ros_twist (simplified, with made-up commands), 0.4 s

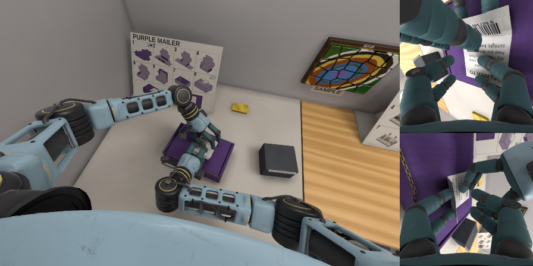R 381 80 936, 85 -18 -50, 49 -10 87, 26, tips 18 -27 130, 19 15 128, -19 14 128, -19 -27 130. L 437 51 920, -22 -56 -80, 30 74 -60, 34, tips 18 24 131, 19 -26 131, -19 -26 131, -19 23 131. Base. Head 13 59. Camera 118 18 1515, 50 12 -86, 23 -97 0

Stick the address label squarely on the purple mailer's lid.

right_twist: {linear: {x: 0.000, y: 0.001, z: 0.001}, angular: {x: 0.00, y: 0.00, z: 0.00}}
right_gripper: {position: 0.000}
right_thumb: {thumb_x: 0.000, thumb_y: 0.011, thumb_z: 0.001}
right_index: {index_x: 0.000, index_y: 0.005, index_z: 0.010}
right_middle: {middle_x: 0.000, middle_y: 0.003, middle_z: 0.010}
right_ring: {ring_x: 0.000, ring_y: 0.006, ring_z: 0.003}
left_twist: {linear: {x: 0.000, y: -0.001, z: 0.001}, angular: {x: 0.00, y: 0.00, z: 0.00}}
left_gripper: {position: 0.042}
left_thumb: {thumb_x: 0.001, thumb_y: 0.006, thumb_z: 0.001}
left_index: {index_x: 0.000, index_y: 0.000, index_z: 0.000}
left_middle: {middle_x: 0.000, middle_y: 0.000, middle_z: 0.000}
left_ring: {ring_x: 0.000, ring_y: 0.007, ring_z: -0.001}
cmd_vel: {linear: {x: 0.000, y: 0.000}, angular: {z: 0.000}}
head: {pan: 0.00, tilt: 0.00}
